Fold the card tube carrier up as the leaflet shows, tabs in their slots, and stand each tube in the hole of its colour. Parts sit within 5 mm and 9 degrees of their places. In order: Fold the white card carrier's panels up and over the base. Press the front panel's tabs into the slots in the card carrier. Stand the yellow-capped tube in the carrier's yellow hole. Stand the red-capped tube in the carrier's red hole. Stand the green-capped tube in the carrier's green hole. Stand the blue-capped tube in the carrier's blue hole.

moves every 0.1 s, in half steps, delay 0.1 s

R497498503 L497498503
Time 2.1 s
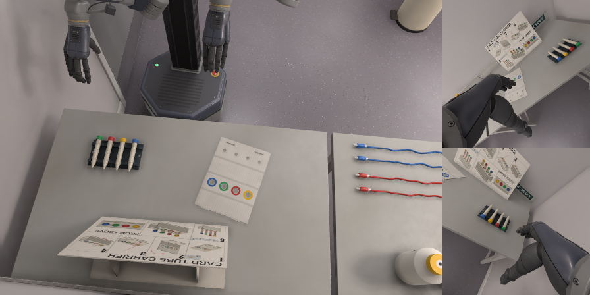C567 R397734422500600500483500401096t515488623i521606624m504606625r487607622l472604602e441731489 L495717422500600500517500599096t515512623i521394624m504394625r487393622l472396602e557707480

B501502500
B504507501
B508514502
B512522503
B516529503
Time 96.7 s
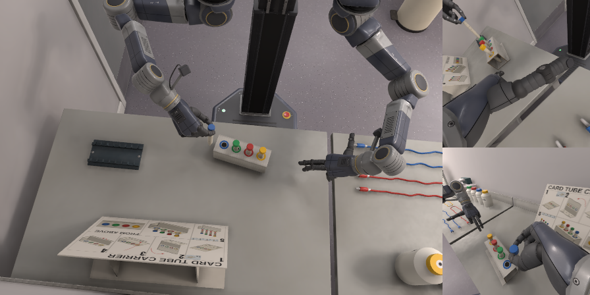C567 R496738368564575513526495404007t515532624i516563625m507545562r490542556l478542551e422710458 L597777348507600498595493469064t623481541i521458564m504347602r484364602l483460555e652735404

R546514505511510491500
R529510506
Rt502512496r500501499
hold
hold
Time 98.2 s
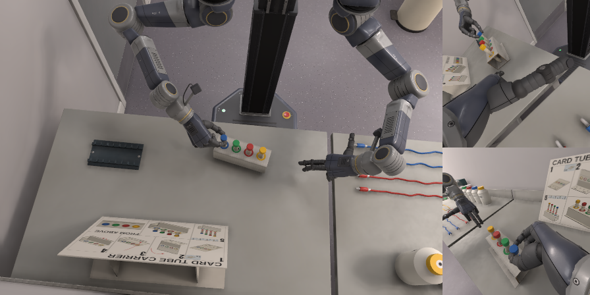C567 R504759369571569513520498402007t516532623i516563625m507545562r490543556l478542551e424721456 L597777348507600498595493469064t623481541i521458564m504347602r484364602l483460555e652734404

hold
hold
hold
Rt501506499i501494499
Rt499500500i500499500
Rt500498500i500501500
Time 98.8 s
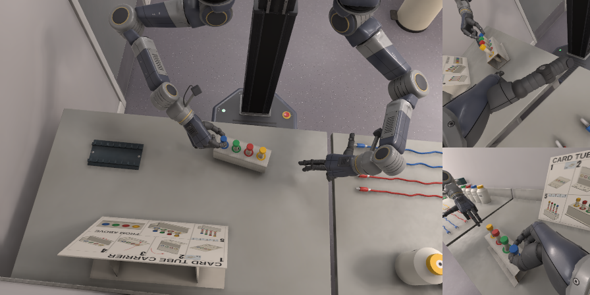C567 R504761369571569513520498402008t516531624i516564625m507545562r490543556l478542551e424722457 L597777348507600498595493469064t623481541i521458564m504347602r484364602l483460555e652734404

Rt500497500i500503500
Rt500497500i500504500
Rt500494500i500506500m500499503r500499502l500499502
Rt500494500m500499507r500497503l500499504
Rm500499508r500498506l500499503
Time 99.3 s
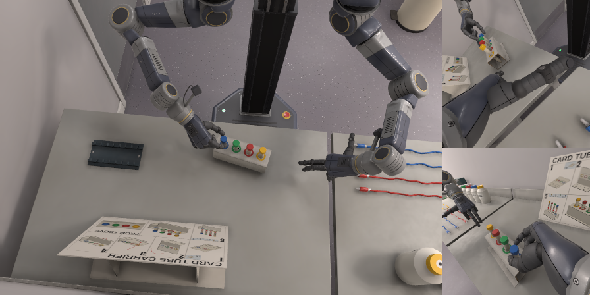C567 R504761369571569513520498402016t516525624i516570625m507544564r490542557l478541552e424722457 L597777348507600498595493469064t623481541i521458564m504347602r484364602l483460555e652734404

Ri499501500m499500506r500499504l501499505
Rt499498501i499501500m499500505
Rr500500502l501499504
Rm500500502r500500502l500500502
R492488501r500500502
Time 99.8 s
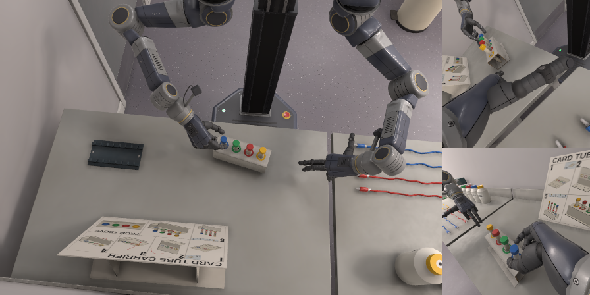C567 R504761369571569513520498402022t515521625i515572625m506543573r490540563l479539559e424722457 L597777348507600498595493469064t623481541i521458564m504347602r484364602l483460555e652734404

R479466498r500500502l500500501
R460446495r500500502
R448434493
R440428491e494470508
R437424491e494464500
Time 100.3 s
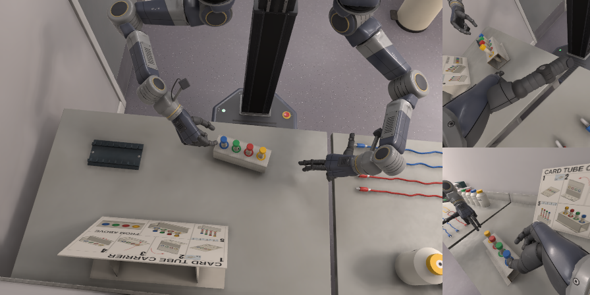C567 R495748367571569513520498402022t515521625i515572625m506543574r490540566l478539560e424719459 L597777348507600498595493469064t623481541i521458564m504347602r484364602l483460555e652734404

R444432492e496472499
R460448495e498480493
R477468496e498488496
R490486499
hold
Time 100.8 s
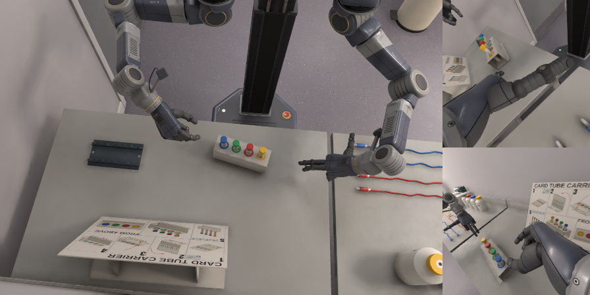C567 R483735365571569513520498402022t515521625i515572625m506543574r490540566l478539560e423712459 L597777348507600498595493469064t623481541i521458564m504347602r484364602l483460555e652734404

hold
hold
hold
R503502503
hold
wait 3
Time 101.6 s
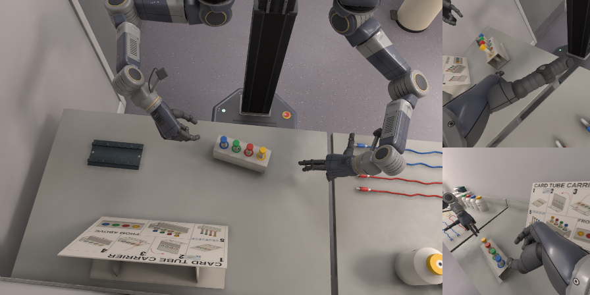C567 R483735365571569513520498402022t515521625i515572625m506543574r490540566l478539560e423712459 L597777348507600498595493469064t623481541i521458564m504347602r484364602l483460555e652734404

hold
hold
hold
hold
hold
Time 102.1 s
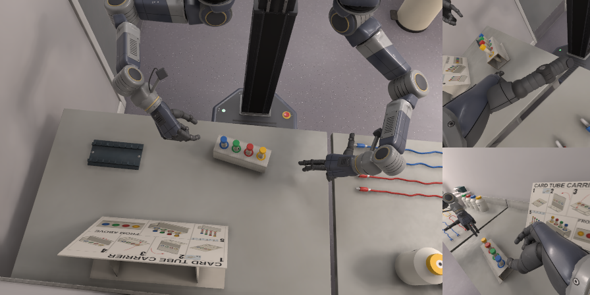C567 R483735365571569513520498402022t515521625i515572625m506543574r490540566l478539560e423712459 L597777348507600498595493469064t623481541i521458564m504347602r484364602l483460555e652734404

done
